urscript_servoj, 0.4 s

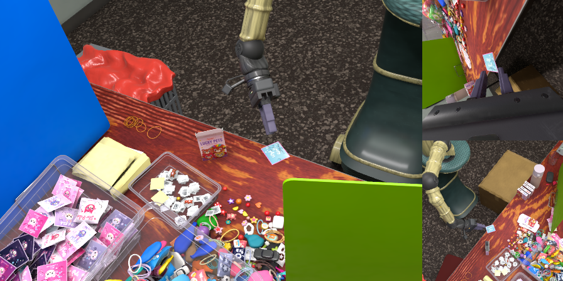R joints 57 69 19 92 -117 -42 -63, 567 -236 771, 60 55 -57, -37 -44 -82, 25. Torso joints 650. Camera 1202 120 1569, -50 -45 -74, -53 84 -15
servoj([0.9935, 1.2050, 0.3371, 1.6121, -2.0354, -0.7376, -1.0976])
rq_move(197)
set_torso([0.650])

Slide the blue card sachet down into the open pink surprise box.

servoj([1.1336, 1.3830, 0.4263, 1.5428, -1.9998, -0.9188, -1.2021])
